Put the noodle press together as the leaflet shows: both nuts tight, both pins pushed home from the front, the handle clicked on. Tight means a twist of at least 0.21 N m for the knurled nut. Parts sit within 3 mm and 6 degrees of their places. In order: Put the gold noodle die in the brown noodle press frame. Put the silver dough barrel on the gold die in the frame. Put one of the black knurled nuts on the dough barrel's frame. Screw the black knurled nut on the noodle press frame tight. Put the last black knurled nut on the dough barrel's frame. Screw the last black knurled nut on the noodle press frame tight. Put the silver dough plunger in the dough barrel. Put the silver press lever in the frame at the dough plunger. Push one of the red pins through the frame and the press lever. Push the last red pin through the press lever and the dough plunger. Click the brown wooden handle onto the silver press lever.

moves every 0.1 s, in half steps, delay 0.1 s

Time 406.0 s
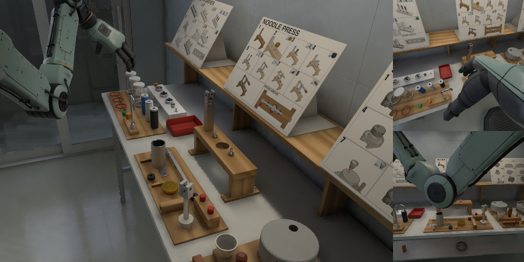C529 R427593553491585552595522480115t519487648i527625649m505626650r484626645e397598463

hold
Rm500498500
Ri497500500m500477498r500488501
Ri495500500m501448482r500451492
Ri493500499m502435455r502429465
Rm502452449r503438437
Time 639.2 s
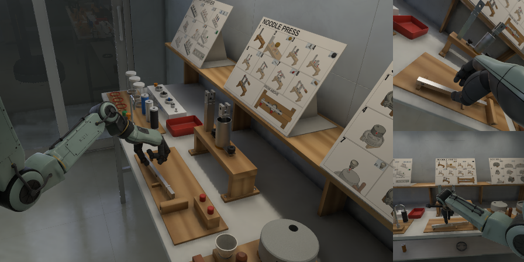C529 R465670498509599508594489531028t519533649i531580650m508580650r487548579e397626403

R507502491524482520500
R508502492524484520500
R508502492524484520500
R508502494522486517500
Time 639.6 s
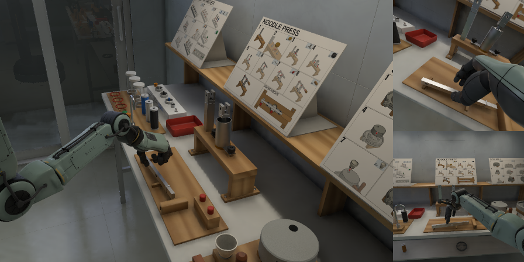C529 R466670497491596526591497542028t519533649i531580650m508580650r487548580e395626396

R510506492516490513500
R508506492510494509500
hold
hold
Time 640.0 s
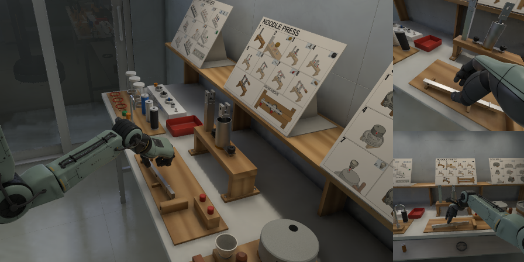C529 R467671496480591535587500548028t519533649i531580650m508580650r487548580e395626395

R500500500500500500500
hold
hold
R497518503
R496534506t500502500i500497500m500498500
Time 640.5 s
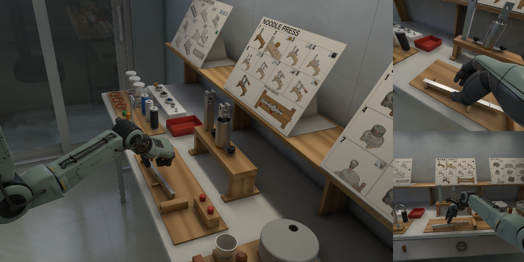C529 R467671496480591535587500548028t519533649i531580650m508580650r487548580e395626395

R496540506t500506500i500494500m500495500
R496534506502500499500i500494500
R497520503t500505500i500494500m500495500
R498506501t500505500i500494500m500495500
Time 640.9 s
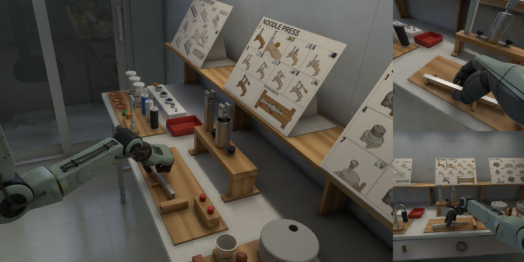C529 R466679497480591536587500549018t519538649i531574650m508576650r487548580e395626395

Rt500504500i500494500m500495500
Rt500505500i500493500m500495500
Rt500502500i500498499m500495500
Rt500500499m500494500
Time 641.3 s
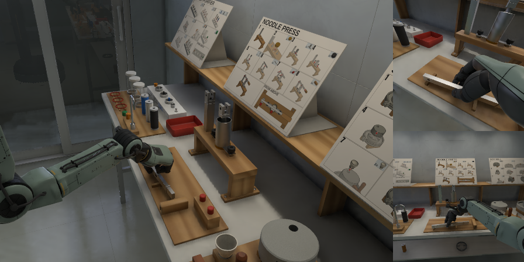C529 R466679497480591536587500548009t519541649i531569651m508570650r487548580e395626395

Rt500506498i499494498m500498499
Rt501516495i498490497m500495496r500500497
Rt502525492i498487497m500492495r500500496
Rt503526491i497487496m499490495
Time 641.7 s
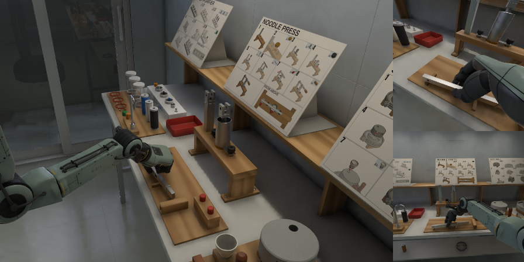C529 R466680497480591536587500548007t519541649i531567650m508568650r487548578e395626395

R502496499i497487495r500500497
R505478502r500500497
R511456506r500500497
R514446507r500500497
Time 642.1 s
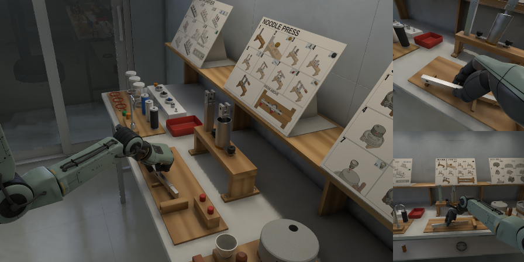C529 R467676498480591536588500548006t518542649i530567650m507569650r487548574e395626395

R512452503m500489494r500501497
R507470501
Rr500501497
hold
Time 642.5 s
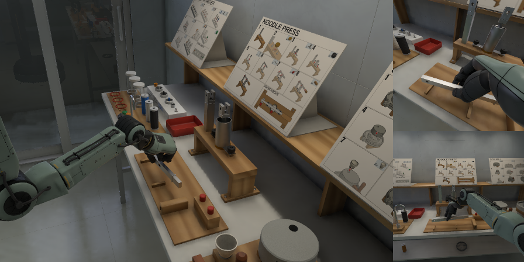C529 R469668498480591536587500548006t518542649i530566650m508569650r487549571e397626397

hold
R505470502499500498500r500502498
R515440505500502496500
R534422509502506490500
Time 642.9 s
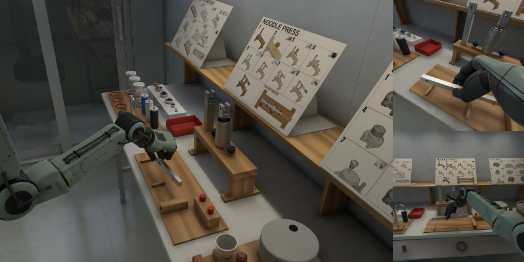C529 R470664499481591536588499548006t518542649i530566650m508569650r487551568e397626397

R550416516503508488500
R561412520505508487500
R565414520505508487500
R569418521505508485500
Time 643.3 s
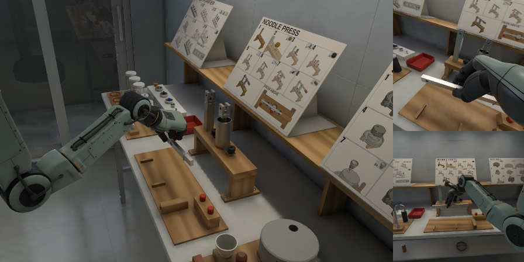C529 R481646502492591540590489543006t518542649i530566650m508568650r487552567e403625403

R569418521505508485500
R569420521505508485500
R570422523506508484500
R573424524506508484500t505525491
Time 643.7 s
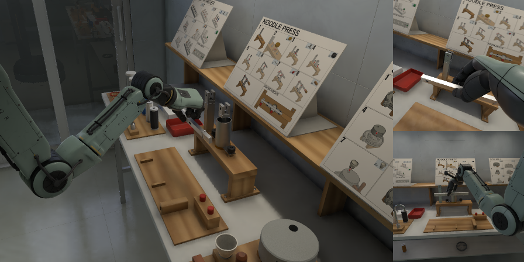C529 R498628507504590544590478537006t518542649i530566650m508568650r487552567e413623412

R575426523505508485500
R577430524505508485500
R577442524505508485500
R562470519505508487500
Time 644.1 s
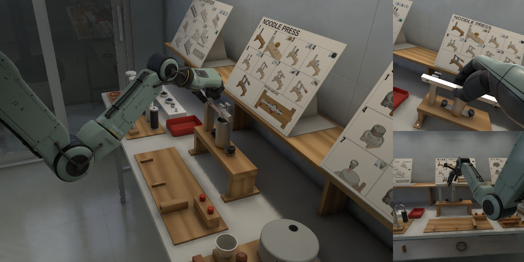C529 R515612513516587547589467530006t519542649i531567650m508568650r487552567e424617421

R545496514504506490500
R522506506
hold
hold
